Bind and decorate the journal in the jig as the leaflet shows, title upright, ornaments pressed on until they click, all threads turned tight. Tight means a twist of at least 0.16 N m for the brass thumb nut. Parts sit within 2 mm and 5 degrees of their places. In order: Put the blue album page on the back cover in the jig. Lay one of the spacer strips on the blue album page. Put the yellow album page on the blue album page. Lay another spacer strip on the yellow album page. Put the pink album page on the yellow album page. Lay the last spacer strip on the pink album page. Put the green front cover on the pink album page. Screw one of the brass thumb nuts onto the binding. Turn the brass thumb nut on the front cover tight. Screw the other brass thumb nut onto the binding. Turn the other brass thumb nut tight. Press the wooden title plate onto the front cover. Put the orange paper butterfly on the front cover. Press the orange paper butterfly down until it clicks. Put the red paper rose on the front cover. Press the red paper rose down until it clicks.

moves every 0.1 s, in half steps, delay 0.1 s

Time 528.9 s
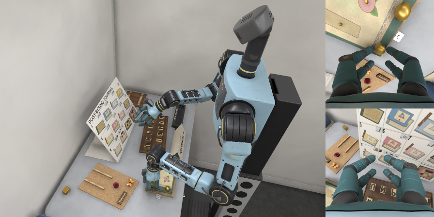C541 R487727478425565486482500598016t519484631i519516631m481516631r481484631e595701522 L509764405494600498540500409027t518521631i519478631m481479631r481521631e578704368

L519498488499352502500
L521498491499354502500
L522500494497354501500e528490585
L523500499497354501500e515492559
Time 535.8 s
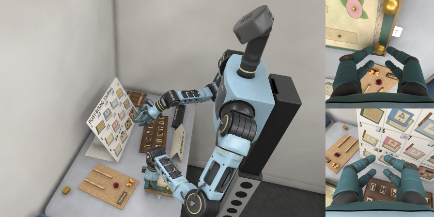C541 R487727478425565486482500598016t519484631i519516631m481516631r481484631e595701522 L508764407493600499513500401027t518522631i519478631m481479631r481521631e552690344

L513498482500356500500
L518500485500356500500
L520500489500356500500
L523500492497356501500
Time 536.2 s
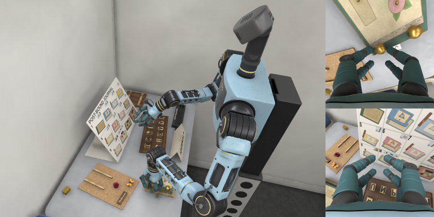C541 R487727478425565486482500598016t519484631i519516631m481516631r481484631e595701522 L510764403496600494584500446027t518522631i519478631m481479631r481521631e560695348

L523500497497356501500
L524500502497356501500
L522500506500356500500
L521498512500356500500
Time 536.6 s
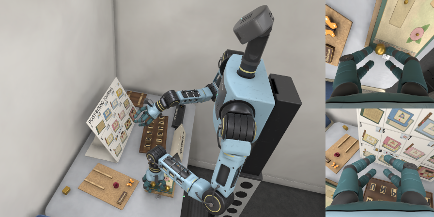C541 R487727478425565486482500598016t519484631i519516631m481516631r481484631e595701522 L514764403502600493596500529027t518522631i519478631m481479631r481521631e570701356

L517498514499356502500
L515500518497356501500
L510500519497356501500
L506500522498356499500
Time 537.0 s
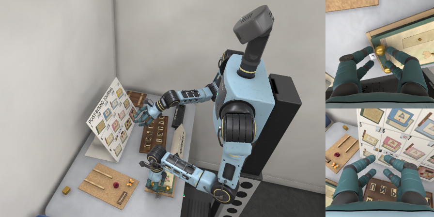C541 R487727478425565486482500598016t519484631i519516631m481516631r481484631e595701522 L517764405507600497539500592027t518522631i519478631m481479631r481521631e580704370

L502498522500358500500
L497498521499358502500e527492589
L494500519497358501500e515492559
L488500516497364501500e506496531
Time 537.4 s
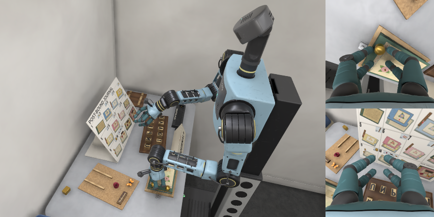C541 R487727478425565486482500598016t519484631i519516631m481516631r481484631e595701522 L517764409507600504455500589027t518522631i519478631m481479631r481521631e587704387

L491500511500404500500e500500509
L495498504500450500500
hold
hold
